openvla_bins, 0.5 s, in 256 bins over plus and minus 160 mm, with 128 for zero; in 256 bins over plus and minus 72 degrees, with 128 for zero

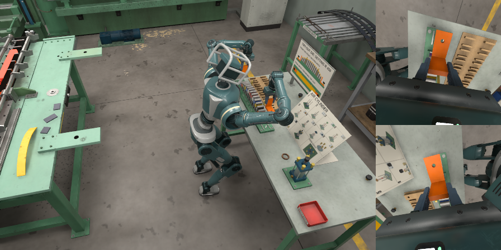R 546 -157 1695, 3 67 74, -98 17 -12, 40. L 459 -462 2049, 1 68 73, 98 -16 13, 40. Base. Camera 2229, -1 -68 -73

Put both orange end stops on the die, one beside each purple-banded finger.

127 180 188 127 127 127 0 127 160 165 128 127 127 0 128 128 128
